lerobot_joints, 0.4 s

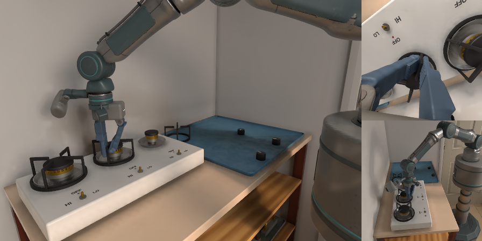R joints -45 63 61 0 55 77, 538 508 109, 1 0 -100, 52 85 1, 5. Torso joints 317. Base. Camera -118 664 387, 81 -51 -28, -54 -84 -3
{"j1.pos": -45.1, "j2.pos": 63.4, "j3.pos": 61.0, "j4.pos": -0.3, "j5.pos": 55.0, "j6.pos": 76.9, "grip.pos": 6, "t1.pos": 317.2, "forward.pos": 0.0, "left.pos": 0.0, "turn_left.pos": 0.0}

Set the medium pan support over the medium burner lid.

{"j1.pos": -45.1, "j2.pos": 63.5, "j3.pos": 61.0, "j4.pos": -0.3, "j5.pos": 55.0, "j6.pos": 76.9, "grip.pos": 19, "t1.pos": 317.2, "forward.pos": 0.0, "left.pos": -0.1, "turn_left.pos": 0.0}
